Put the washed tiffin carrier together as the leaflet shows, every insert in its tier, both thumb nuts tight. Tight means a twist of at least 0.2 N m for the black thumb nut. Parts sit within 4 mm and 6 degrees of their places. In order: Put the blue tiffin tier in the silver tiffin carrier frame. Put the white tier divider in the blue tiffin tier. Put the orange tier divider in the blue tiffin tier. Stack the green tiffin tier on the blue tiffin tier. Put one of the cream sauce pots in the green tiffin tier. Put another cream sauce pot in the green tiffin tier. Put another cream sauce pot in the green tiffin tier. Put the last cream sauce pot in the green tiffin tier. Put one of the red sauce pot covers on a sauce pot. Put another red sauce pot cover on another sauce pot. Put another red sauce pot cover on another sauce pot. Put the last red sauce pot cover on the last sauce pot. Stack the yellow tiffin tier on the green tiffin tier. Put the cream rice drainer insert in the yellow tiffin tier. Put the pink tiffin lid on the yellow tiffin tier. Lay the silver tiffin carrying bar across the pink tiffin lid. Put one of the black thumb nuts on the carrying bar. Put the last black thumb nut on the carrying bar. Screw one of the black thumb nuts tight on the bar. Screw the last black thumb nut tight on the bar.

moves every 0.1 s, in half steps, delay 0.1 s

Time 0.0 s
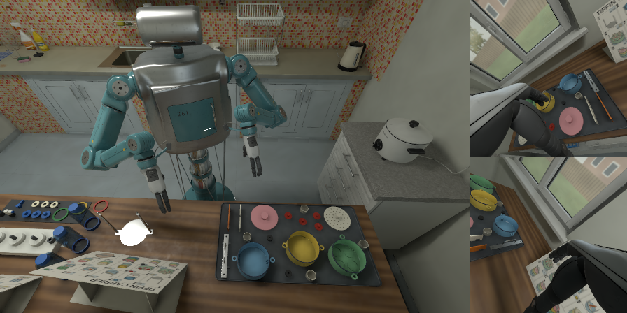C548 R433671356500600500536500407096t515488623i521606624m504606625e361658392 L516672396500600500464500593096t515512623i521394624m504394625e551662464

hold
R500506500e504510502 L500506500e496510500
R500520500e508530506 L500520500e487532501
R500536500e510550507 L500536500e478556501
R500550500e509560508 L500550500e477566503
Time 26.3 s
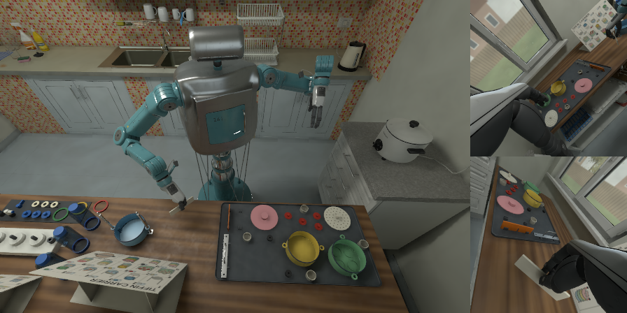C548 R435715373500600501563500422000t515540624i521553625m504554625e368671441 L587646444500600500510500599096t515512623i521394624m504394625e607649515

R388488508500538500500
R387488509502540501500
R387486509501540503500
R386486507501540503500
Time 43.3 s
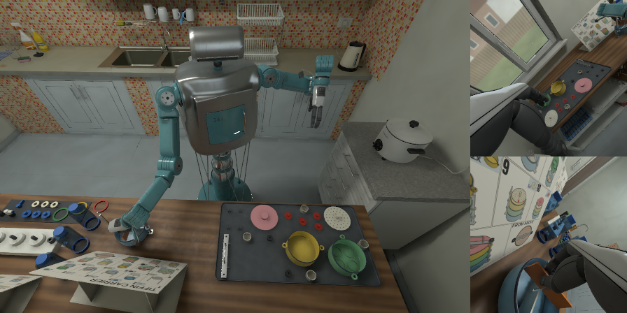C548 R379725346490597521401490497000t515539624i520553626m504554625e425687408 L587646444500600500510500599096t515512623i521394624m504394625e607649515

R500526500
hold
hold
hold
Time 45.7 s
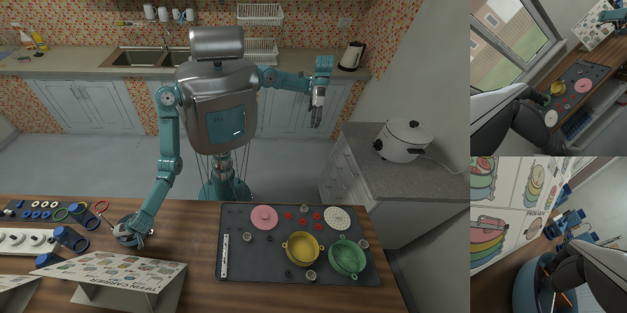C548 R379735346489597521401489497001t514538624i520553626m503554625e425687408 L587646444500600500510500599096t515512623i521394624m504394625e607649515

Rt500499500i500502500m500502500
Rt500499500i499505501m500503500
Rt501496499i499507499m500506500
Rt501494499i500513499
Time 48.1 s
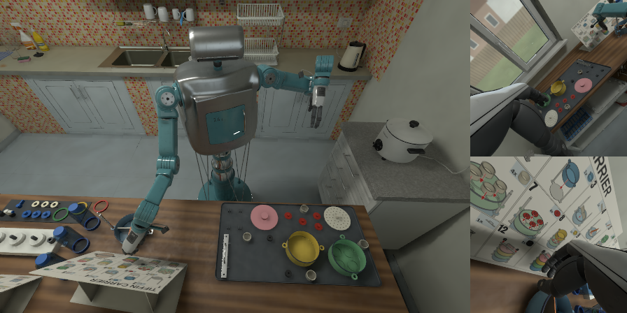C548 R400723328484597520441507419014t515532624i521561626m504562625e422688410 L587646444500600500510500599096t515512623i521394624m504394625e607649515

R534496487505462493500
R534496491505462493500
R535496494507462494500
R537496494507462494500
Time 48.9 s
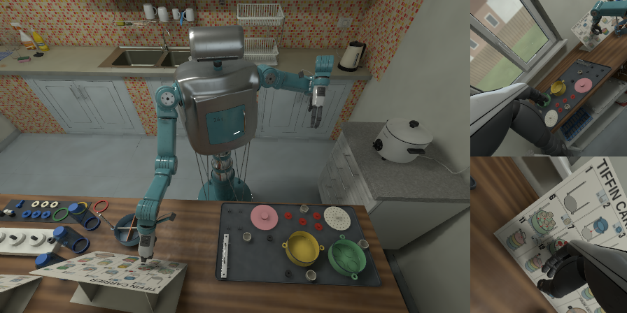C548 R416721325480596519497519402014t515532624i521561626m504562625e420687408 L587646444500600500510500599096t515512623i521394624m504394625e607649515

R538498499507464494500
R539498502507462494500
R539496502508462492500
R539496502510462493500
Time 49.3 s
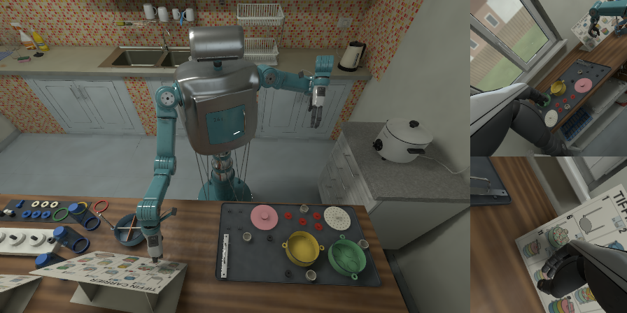C548 R424720325479596518525523406014t515532624i521561626m504562625e420686407 L587646444500600500510500599096t515512623i521394624m504394625e607649515

R539496502509462495500
R540496504509462495500
R540496504507464494500
R540496504507464494500
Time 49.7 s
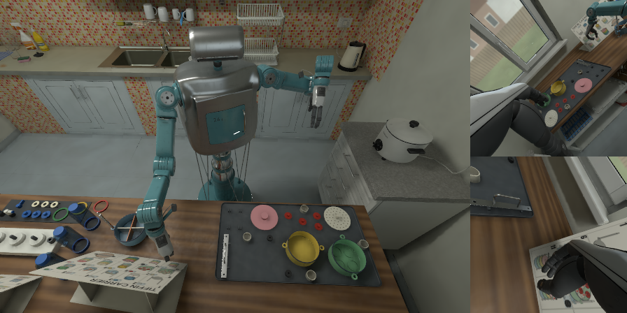C548 R431719325477596518547527416014t515532624i521561626m504562625e420684404 L587646444500600500510500599096t515512623i521394624m504394625e607649515

R540496504509462495500
R539496506509462495500
R539498506509464495500
R534498506509470495500
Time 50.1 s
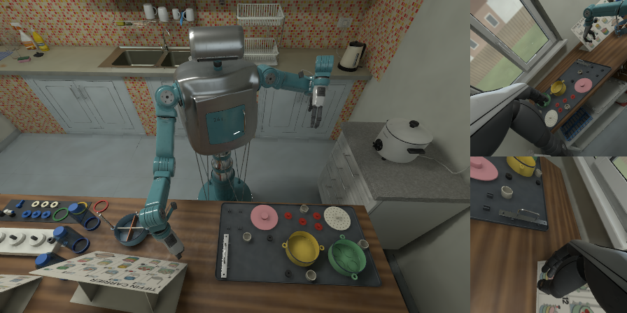C548 R441719327476595517571530436014t515532624i521561626m504562625e422680399 L587646444500600500510500599096t515512623i521394624m504394625e607649515

R524498504506478496500
R512498503
R504498502501496498500
R502500501
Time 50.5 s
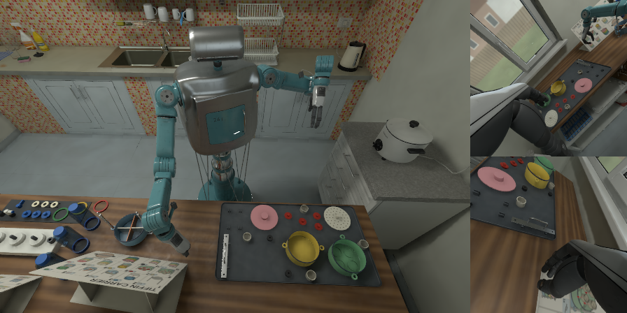C548 R444718327475595518577530444014t515532624i521561626m504562625e423679398 L587646444500600500510500599096t515512623i521394624m504394625e607649515

hold
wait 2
B501500501
B504502506
B511506516
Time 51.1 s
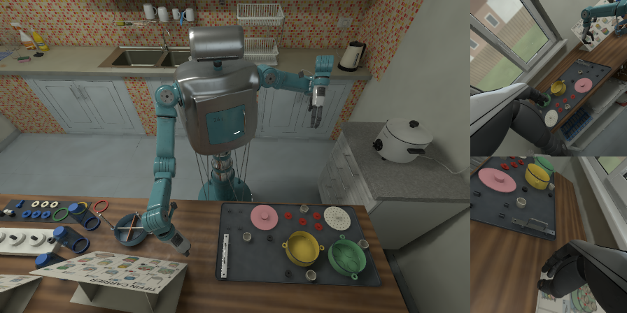C548 R445718327476595517578530445014t515532624i521561626m504562625e423679398 L587646444500600500510500599096t515512623i521394624m504394625e607649515

B519511528
B526515540
B532519550
B537523558
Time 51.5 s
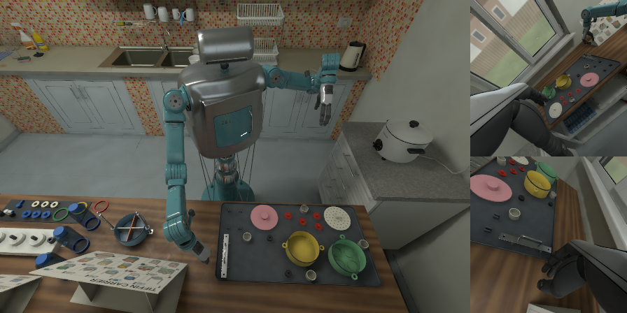C548 R468718318474595515583530453014t515532624i521561626m504562625e437679388 L599646448500600500500500600096t515512623i521394624m504394625e611649520

B542526565
B545528571
B547529575
B548530577
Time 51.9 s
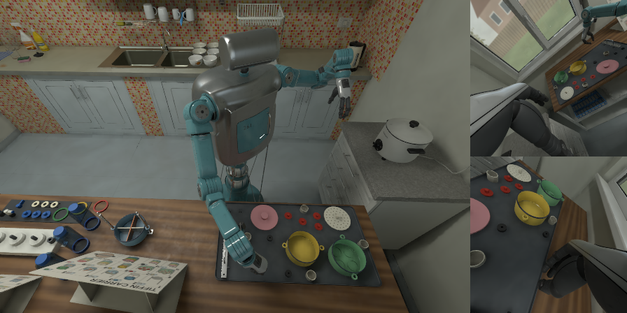C548 R521719308472595510591530471014t515532624i521561626m504562625e474678371 L623646462500600500480500598096t515512623i521394624m504394625e619649534

B548530576
B547530574
B545528570
B541525565
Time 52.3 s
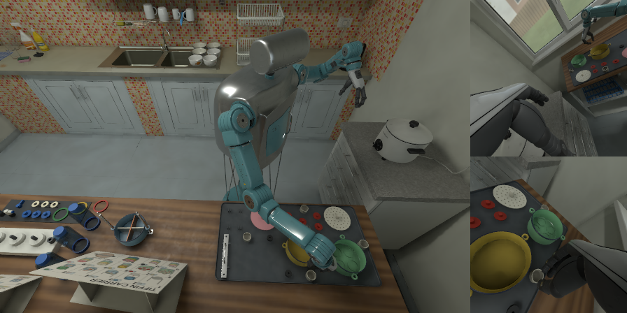C548 R582719309470595503595530492014t515532624i521561626m504562625e522678359 L645646482500600500458500591096t515512623i521394624m504394625e625649552

B537522558
B531519549
B525515539
B518510528
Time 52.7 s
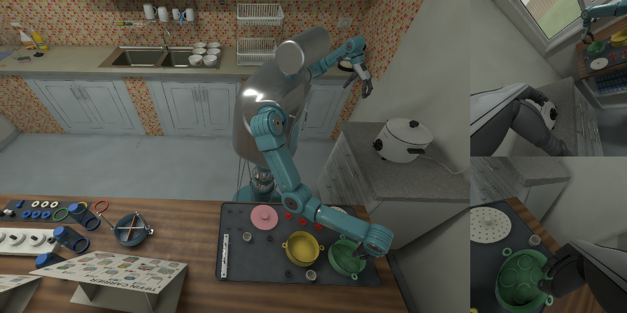C548 R628719320470595497595530510014t515532624i521561626m504562625e565678359 L659646502500600500442500582096t515512623i521394624m504394625e627649568

B511506517
hold
hold
hold
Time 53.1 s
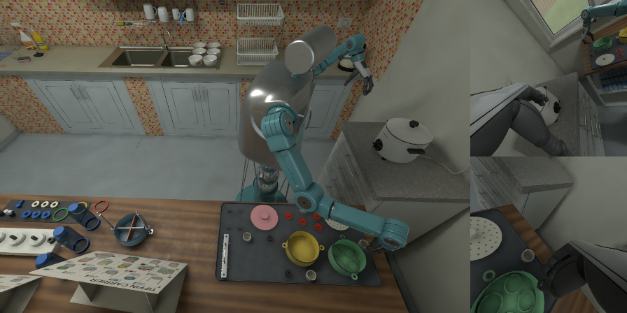C548 R635718322470595496595530512014t515532624i521561626m504562625e572678360 L660646505500600500440500580096t515512623i521394624m504394625e627649571

hold
hold
hold
hold
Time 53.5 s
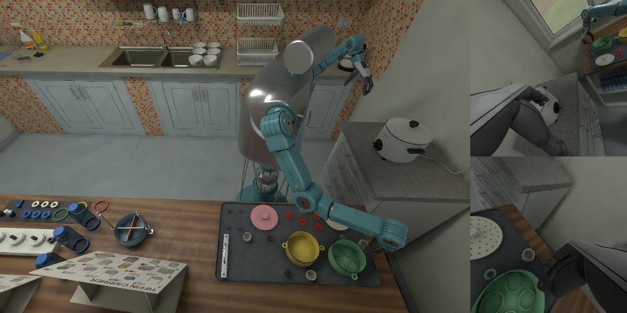C548 R635718322470595496595530512014t515532624i521561626m504562625e571679360 L660646505500600500440500580096t515512623i521394624m504394625e627649571

R501518503t500499500i500501500m500501500
R502538505t500495500i500505500m500505500
R501546507
R501542507
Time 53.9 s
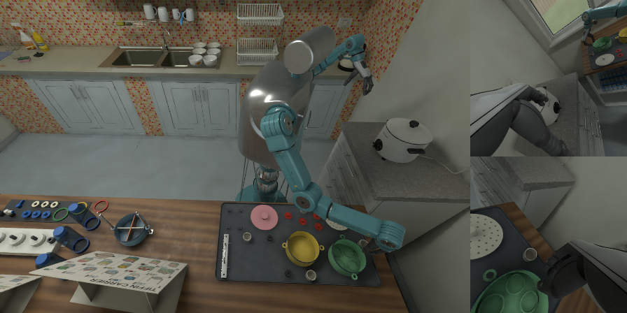C548 R635723323470595497595530512020t515530624i521564626m504565625e571679360 L660646505500600500440500580096t515512623i521394624m504394625e627649571

R500538504
R499532502500498500500
R500528500
R500524500
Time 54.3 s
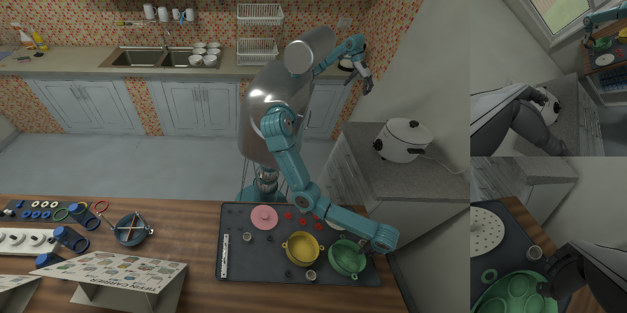C548 R635731324470595496594530513024t515527624i521566626m504567625e571680362 L660646505500600500440500580096t515512623i521394624m504394625e627649571

R500514500
R500506500
hold
hold
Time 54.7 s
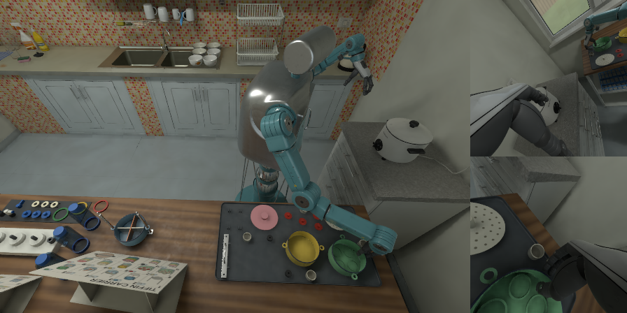C548 R635734324470595496594530513024t515527624i521566626m504567625e571681362 L660646505500600500440500580096t515512623i521394624m504394625e627649571

hold
Rt500505500i500494500m500495500
hold
Ri500493500m500495500
Rt500504500i500493500m500495500
Rt500504500i500493500m500495500
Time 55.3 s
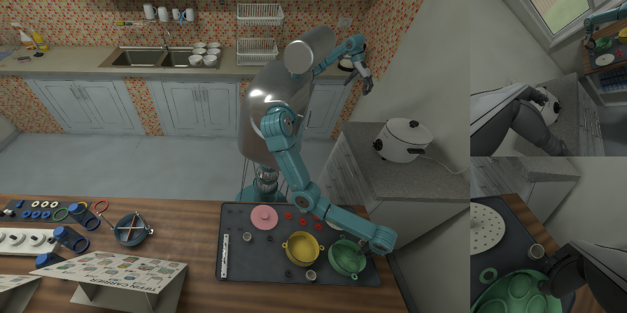C548 R635734324470595496594530513014t515532624i521561626m504562625e571681362 L660646505500600500440500580096t515512623i521394624m504394625e627649571

Rt500504500i500493499m500495500
Rt500504500i500494499m500495500
Rt500504500i500499499m500495499
Rt501500500i500499500m500497500
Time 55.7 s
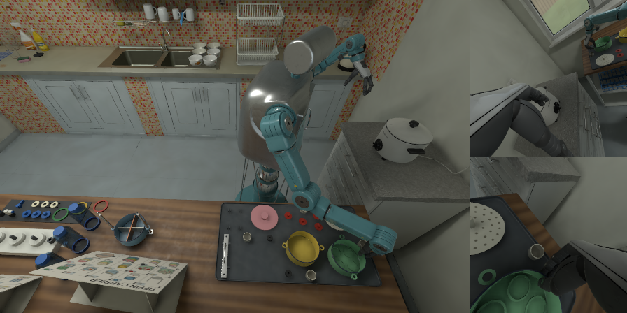C548 R635734324470595496594530513003t515536624i521553626m504555626e571681362 L660646505500600500440500580096t515512623i521394624m504394625e627649571

Rt501506498i499495498m500499499
Rt501513495i499489496m500497498
Rt502518493i499487494m500496497
R500486500i499488495
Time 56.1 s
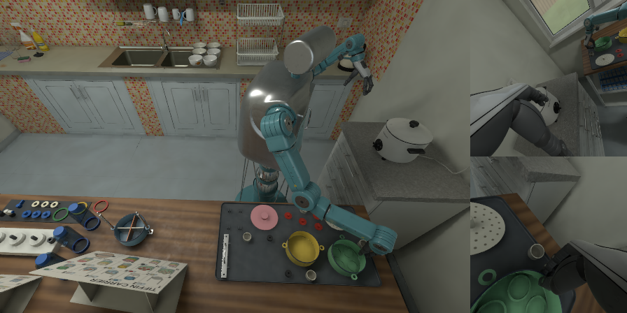C548 R635734324470595496594530513000t515538624i522552625m504552624e571681362 L660646505500600500440500580096t515512623i521394624m504394625e627649571

R500462500i498487495m500496498
R493436497498502499500i498488495
R480414491498506499500
R459408484500510500500
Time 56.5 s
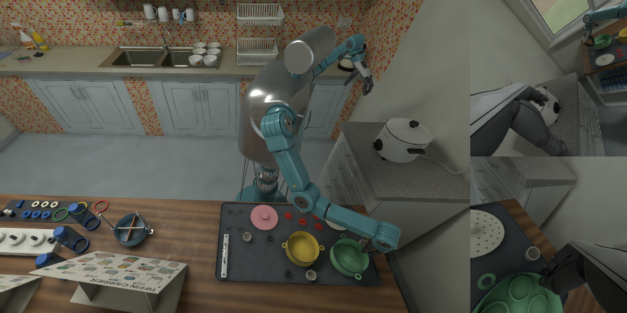C548 R633722323471596496595529511000t515538624i521551625m504552624e569681361 L660646505500600500440500580096t515512623i521394624m504394625e627649571

R436418476502516501500
R415436469502520501500
R404450465500524500500e448514490
R398460464500524500500
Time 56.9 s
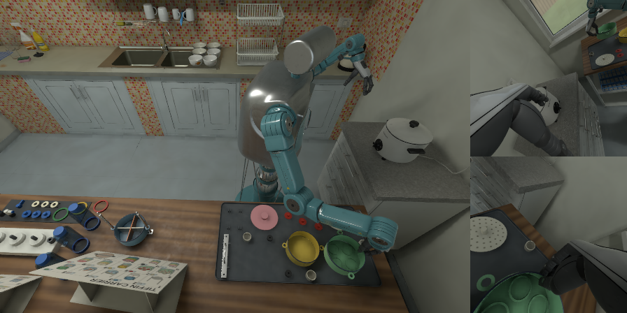C548 R620709318472596499596528501000t515538624i521551625m504552624e562682358 L660646505500600500440500580096t515512623i521394624m504394625e627649571

R398462464502524501500
R399462462502524501500e426496474
R399462462500524500500e405484463
R397462461500526500500e393474460
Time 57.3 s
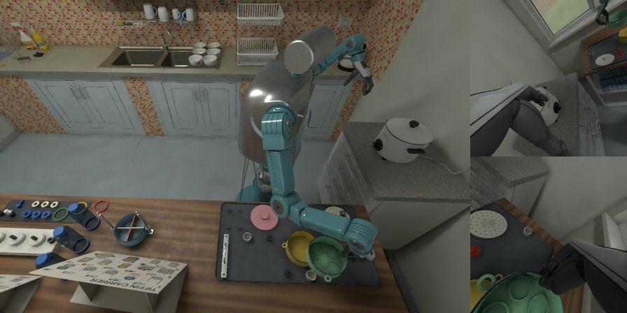C548 R596700310473596505594527482000t515538624i521551625m504552624e544682353 L661646505500600500440500580096t515512623i521394624m504394625e627649571

R399462462502526501500e394466462
R400462463501524503500e396458468
R400462463501524503500e399452476
R398462464501524503500e404448484
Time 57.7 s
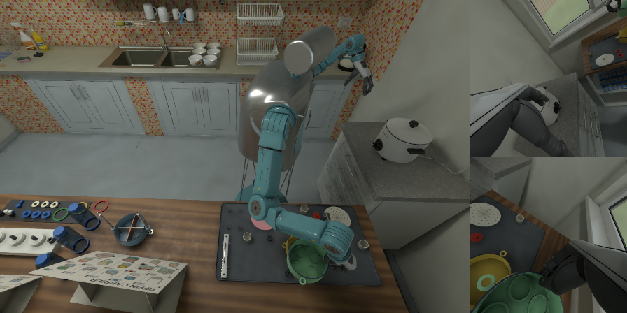C548 R577693303474596510590527467000t515538624i521551625m504552624e527677347 L660646505500600500440500580096t515512623i521394624m504394625e627649571

R398462464501524503500e411444489
R399462462503524503500e417444494
R400462463503524503500e426444498
R412466466501522503500e441448500
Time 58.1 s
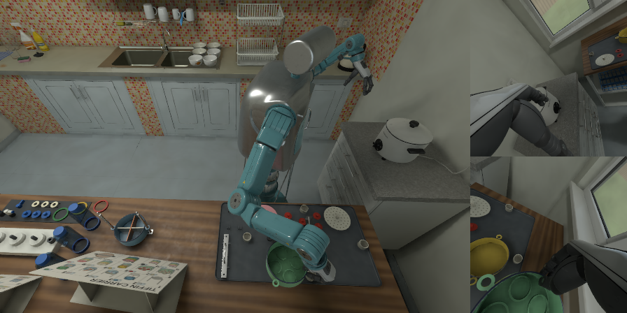C548 R556685295476596515583529452000t515538624i521551625m504552624e508666345 L660646505500600500440500580096t515512623i521394624m504394625e627649571

R429472473501518503500e462464503
R453482482501512503500e482482501
R479492493
hold
